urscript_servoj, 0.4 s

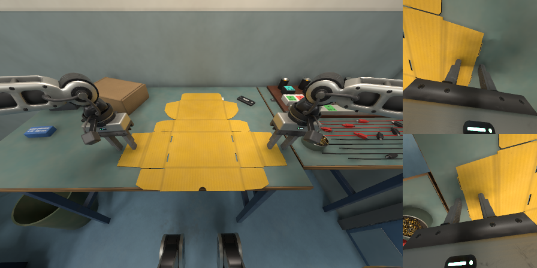R joints 98 64 -106 113 -87 76 -132, 399 -265 15, 0 9 -100, 0 100 9, 40. L joints 105 60 -115 112 -84 72 -131, 404 249 15, 0 -10 -100, 1 99 -10, 40. Torso joints 303. Base. Head -1 47. Camera 119 -1 376, 68 -1 -73, -2 -100 0
servoj([1.7095, 1.1245, -1.8550, 1.9745, -1.5166, 1.3309, -2.3068]) # right
rq_move(163) # right
servoj([1.8372, 1.0514, -2.0139, 1.9620, -1.4598, 1.2517, -2.2922]) # left
rq_move(161) # left
set_torso([0.303])
set_base([0.000, 0.000, 0.0000])
set_head([-0.0155, 0.8199])

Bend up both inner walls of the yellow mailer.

servoj([1.7030, 1.0927, -1.8495, 1.9821, -1.5183, 1.3242, -2.2664]) # right
servoj([1.8285, 1.0178, -2.0058, 1.9711, -1.4624, 1.2434, -2.2503]) # left
